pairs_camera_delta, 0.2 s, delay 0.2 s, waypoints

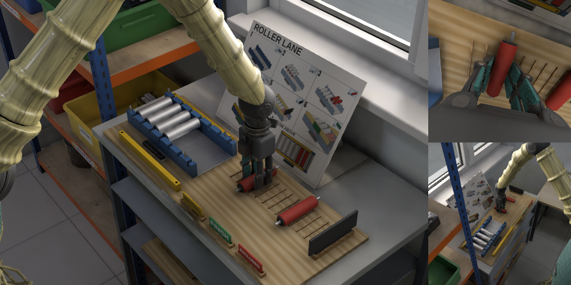R 109 84 1622, 4 78 63, 60 48 -63, 35. Camera 1128, -5 -78 -63

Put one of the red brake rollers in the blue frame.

position x=+0 y=-4 z=-2 rotation rx=-0.3 ry=+0.2 rz=-0.1 grip=-14
